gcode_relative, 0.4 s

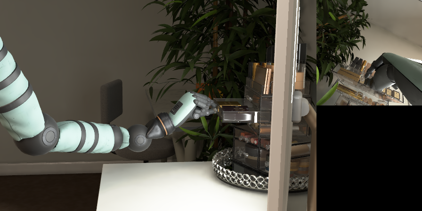R 580 396 933, 96 22 -20, 22 -4 98, 0, tips 14 41 124, 21 55 125, 5 45 63, -12 42 56, -28 40 51. Camera 318 -770 1144, 9 98 -17, 100 -9 0

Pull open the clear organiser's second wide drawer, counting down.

G91 G1 X0.0 Y-0.1 Z0.0
M100 (thumb) -3.5 -22.1 8.6
M100 (index) 1.7 21.2 8.8
